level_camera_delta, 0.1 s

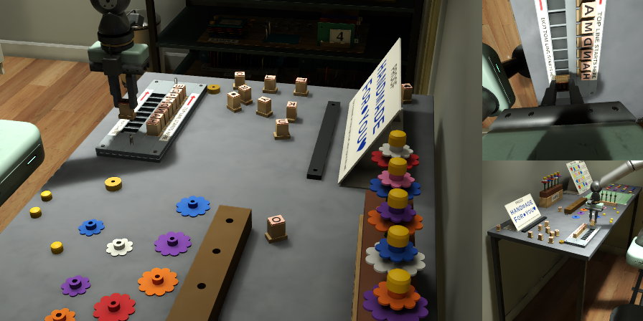R -252 581 1157, 1 100 0, 97 0 -24, 23. Base. Camera 668, -1 53 85, 100 3 0

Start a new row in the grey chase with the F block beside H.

R499519501500500500477
